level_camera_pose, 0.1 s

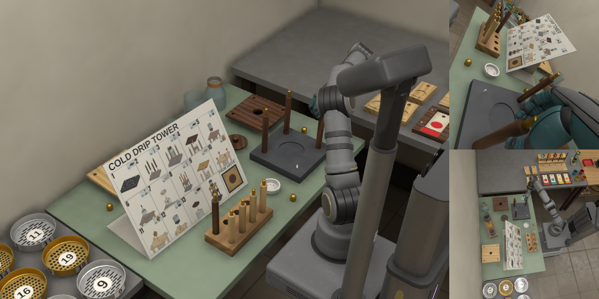R 308 1064 1485, 0 100 0, -97 0 -23, 26, tips 13 20 105, 20 58 105, 5 58 105. Base. Camera 1237, 0 63 77, 100 1 0
R577766621500600500403500477026t500500500i500500500m500500500 B500500500

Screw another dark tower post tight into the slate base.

R577766621500600500402500479016t500505500i500496500m500494500
